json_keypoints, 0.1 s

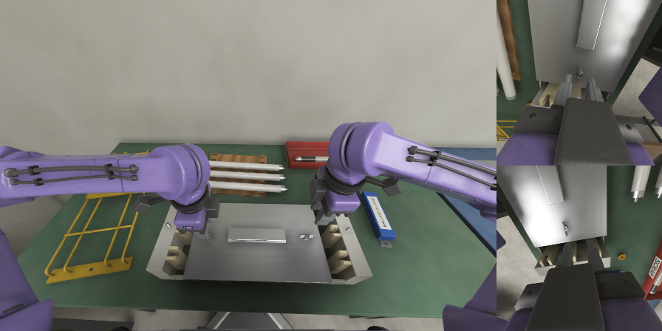R 334 -175 112, 0 0 -100, 100 -2 0, 30. L 311 107 86, 1 0 -100, -100 2 -1, 30. Base. Head 0 46. Camera 131 0 489, 70 0 -72, 0 -100 0
{"right": {"points": [333.1, -175.3, 231.6, 308.8, -175.0, 111.5, 358.5, -176.0, 111.7]}, "left": {"points": [310.2, 107.5, 206.1, 286.1, 107.5, 86.0, 335.7, 106.4, 86.3]}, "base": [0.0, 0.0, 0.000], "head": [-0.001, 0.799]}

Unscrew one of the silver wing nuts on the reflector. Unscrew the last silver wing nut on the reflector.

{"right": {"points": [306.2, -155.9, 213.5, 281.0, -155.0, 93.6, 330.7, -156.0, 93.4]}, "left": {"points": [310.4, 107.2, 205.8, 286.0, 107.3, 85.7, 335.6, 106.2, 85.9]}, "head": [-0.003, 0.800]}
